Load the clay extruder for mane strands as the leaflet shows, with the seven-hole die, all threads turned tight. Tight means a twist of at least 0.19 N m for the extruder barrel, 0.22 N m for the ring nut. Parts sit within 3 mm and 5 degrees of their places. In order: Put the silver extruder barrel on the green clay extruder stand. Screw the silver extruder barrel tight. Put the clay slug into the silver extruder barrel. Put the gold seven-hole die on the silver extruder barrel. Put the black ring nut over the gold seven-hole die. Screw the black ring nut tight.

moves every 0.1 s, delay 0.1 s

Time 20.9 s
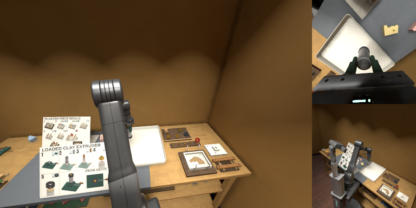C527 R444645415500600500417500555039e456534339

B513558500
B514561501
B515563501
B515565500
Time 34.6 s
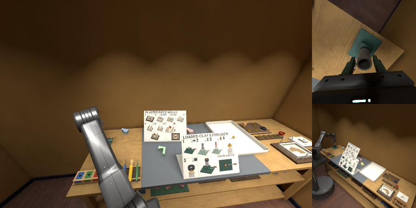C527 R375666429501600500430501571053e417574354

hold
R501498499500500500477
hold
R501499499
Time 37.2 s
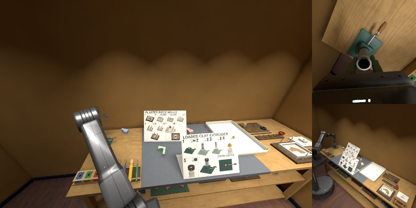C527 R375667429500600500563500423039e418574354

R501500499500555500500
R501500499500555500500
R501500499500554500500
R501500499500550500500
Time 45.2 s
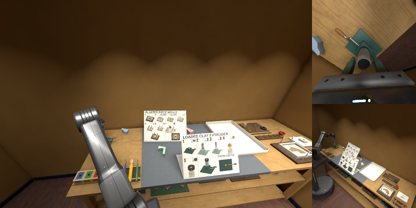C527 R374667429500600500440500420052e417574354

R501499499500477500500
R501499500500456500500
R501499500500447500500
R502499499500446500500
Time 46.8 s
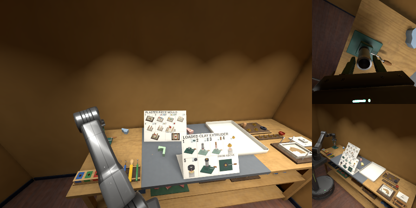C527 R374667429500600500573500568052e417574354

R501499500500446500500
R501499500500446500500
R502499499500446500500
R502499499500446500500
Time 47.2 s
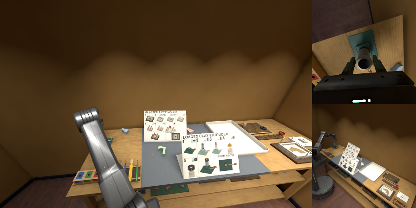C527 R374667429500600500499500600052e417575354

R501499499500446500500
R501499500500449500500
R501499500500468500500
hold
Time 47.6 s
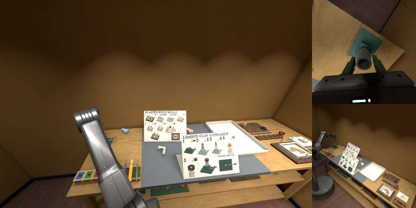C527 R375667429501600500430501571052e417574354

R501499499
R501499499500500501478
hold
hold
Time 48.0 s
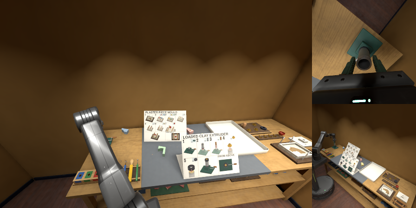C527 R374667429500600500427500568052e417574354

hold
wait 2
R501499499500504500500
R501499499500522500500
R501499499500541500500
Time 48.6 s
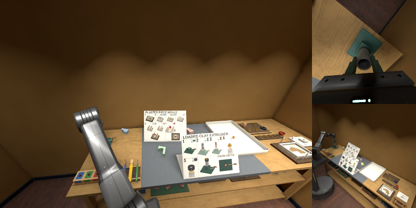C527 R374667429500600500429500570040e417574354

R501499499500549500500
R502499499500550500500
R502499499500550500500
R501499499500550500500
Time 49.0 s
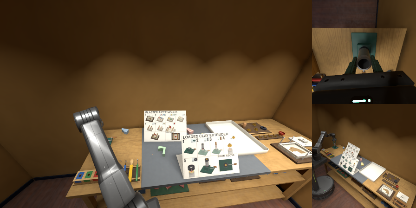C527 R374667429500600500490500599040e418574354

R501499499500550500500
R501499499500550500500
R501499499500550500500
R501499499500551500500
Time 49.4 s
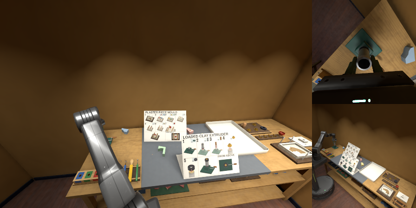C527 R374667429500600500562500579040e417574354

R501499499500551500500
R501499499500550500500
R501499499500550500500
R501499499500550500500
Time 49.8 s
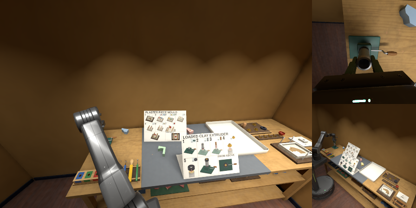C527 R374667429500600500599500513040e417574354

R501499499500550500500
R501499499500551500500
R501499499500551500500
R501499499500549500500
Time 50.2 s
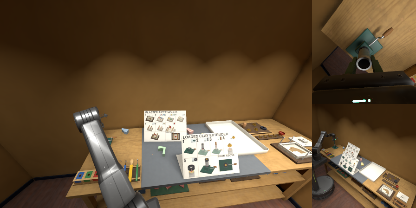C527 R374667429500600500580500440040e417574354

R501499499500543500500
R501499499500537500500
R501499499500530500500
R501499499500522500500
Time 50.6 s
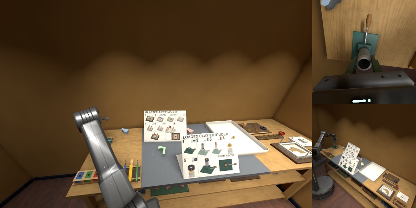C527 R374667429500600500526500403040e417574354

R502499499500512500500
hold
hold
R502499499500510500500
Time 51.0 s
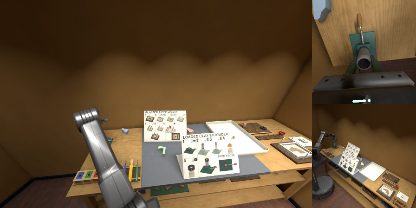C527 R374667429500600500506500400039e417574354

R502499499500517500500
R502499499500513500500
hold
hold
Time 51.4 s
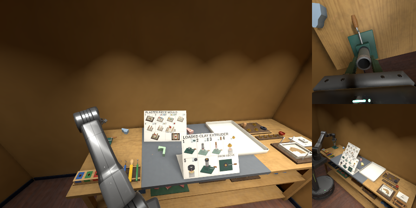C527 R374667429500600500491500400039e417574354

R502499499500501501513
hold
hold
hold
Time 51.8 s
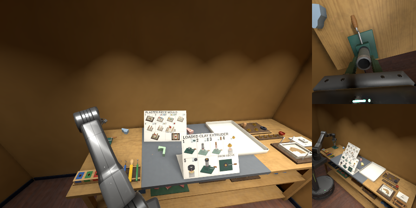C527 R374667429500600500491500400039e418574354

R501499499500501500500
hold
R501497499
R502485499
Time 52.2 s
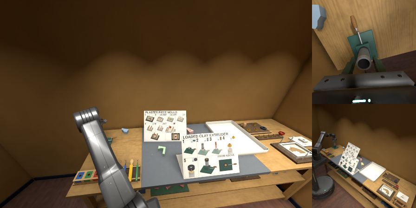C527 R374667429500600500490500401052e417574354

R503472499500499500496
R508461499
R517458497500498500500
R533470494
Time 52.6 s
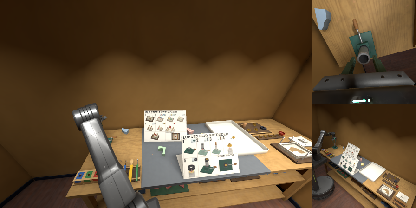C527 R376657429500600500491500400052e420569352

R547485492500498500500
R552493491
R553496491500498500500
R553497491
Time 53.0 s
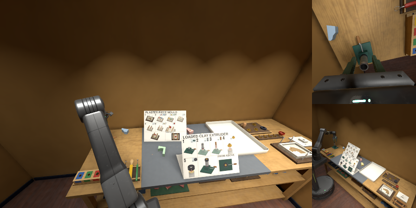C527 R393648426500600500493500400048e431554348

R553496491500499500500
R552495491500498500500
R552496491
R553496491499498499500
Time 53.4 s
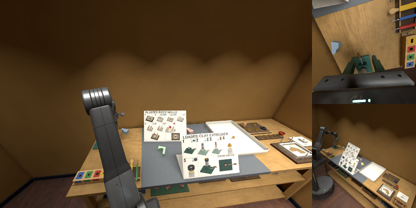C527 R417647422499600501496501400048e443544345

R553496491
R552496491500499499500
R549496491500498500500
R539497492
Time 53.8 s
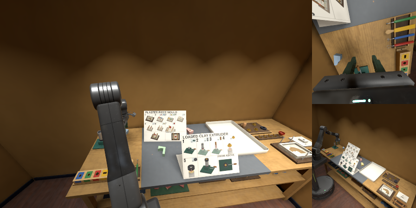C527 R440646419500600500498500400048e454537342

R528498495
R514499497
hold
R500499499
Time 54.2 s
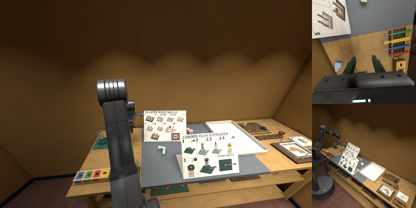C527 R452645416499600500500500400048e460534340

hold
hold
B499498500
B498493500
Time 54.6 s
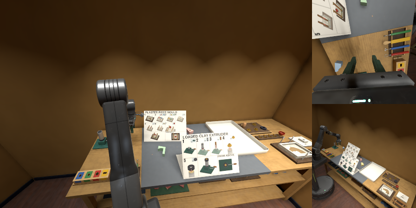C527 R453645416500600500500500400048e461534340

B497487500
B496482500
B495478500
B494474500
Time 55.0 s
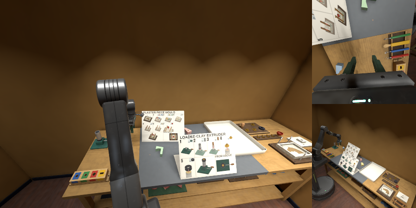C527 R453645416500600500500500400048e460534340

B492469500
B491464500
B490459500
B490456501
